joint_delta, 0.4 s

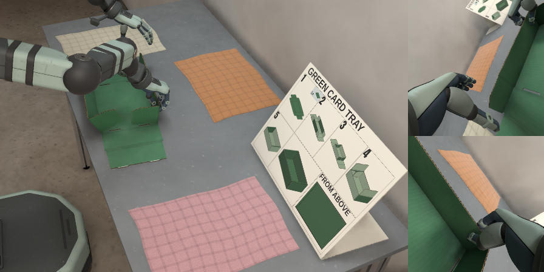R joints 77 26 80 85 50 36 -46, 561 -94 49, -6 -1 -100, 100 8 -6, 0, tips 13 33 103, 17 42 105, 4 42 105, -10 40 101. L joints 112 34 26 102 1 18 -56, 560 185 109, 13 -6 -99, -90 41 -14, 81, tips 13 10 103, 18 -89 104, 3 -89 105, -11 -90 102. Torso joints 795. Base. Camera 317 -1219 982, 25 69 -68, 95 -32 2

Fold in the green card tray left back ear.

R495498496498497499498500t504535478i498475485m500496498r500495498 L441422557373595537661500t500500500i500500500m500501500r500500500
